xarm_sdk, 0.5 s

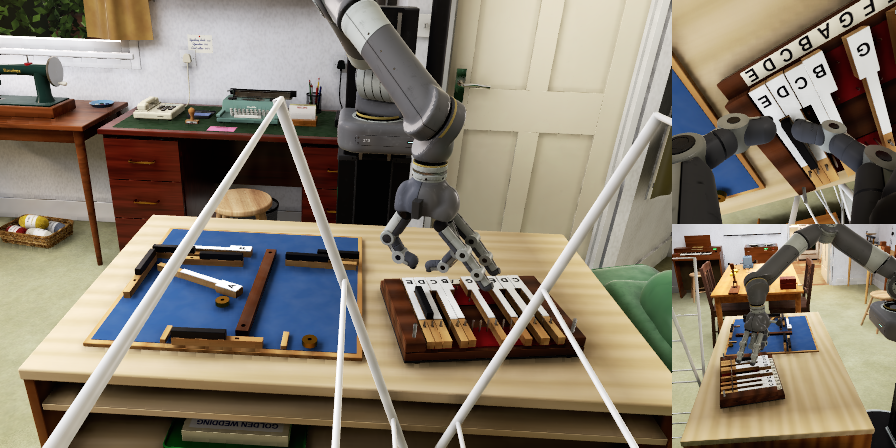R 667 70 84, 2 2 -100, 41 91 3, 13, tips 0 -19 158, 30 124 157, 0 17 160, -30 124 157. Base. Camera 1553 -67 570, -91 -3 -42, -4 100 3
arm.set_servo_cartesian([667.1, 70.1, 83.6, 178.4, 0.6, 156.0])
arm.set_gripper_position(73)
arm.move_thumb(0.0, -19.3, 158.1)
arm.move_index(30.3, 124.3, 157.0)
arm.move_middle(0.0, 17.1, 159.9)
arm.move_ring(-30.3, 124.4, 157.0)
base.move(0.0, 0.0, 0.0)

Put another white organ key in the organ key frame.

arm.set_servo_cartesian([660.5, -57.3, 83.2, 178.7, 0.0, 128.9])
arm.set_gripper_position(72)
arm.move_thumb(0.0, -19.1, 158.2)
arm.move_index(30.3, 124.4, 156.9)
arm.move_middle(0.0, 17.7, 160.3)
arm.move_ring(-30.3, 124.2, 157.0)
base.move(-0.1, 0.0, 0.0)
